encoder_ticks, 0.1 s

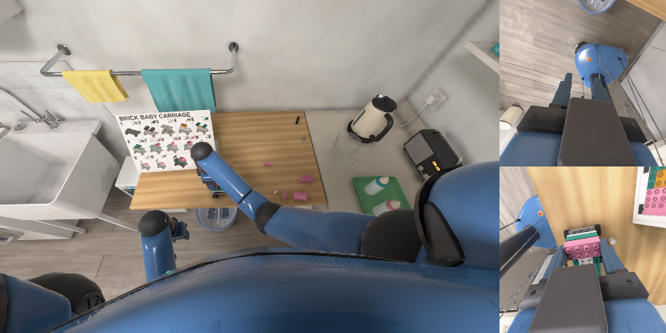R joints -37 26 80 0 -105 -45, 482 91 100, 0 0 -100, 99 -13 0, 63. L joints 6 -26 135 0 -109 -6, 264 234 91, 0 0 -100, 0 -100 0, 40. Torso joints 831. Base. Head -10 59. Camera 95 -12 833, 51 -9 -86, -17 -99 0
1624,2338,2955,2049,852,1536,63,2112,1750,3587,2048,807,1985,40,831,0,0,2048,1936,2720

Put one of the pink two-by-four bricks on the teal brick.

1626,2336,2930,2050,877,1534,53,2112,1755,3584,2048,804,1985,40,831,0,0,2048,1934,2720
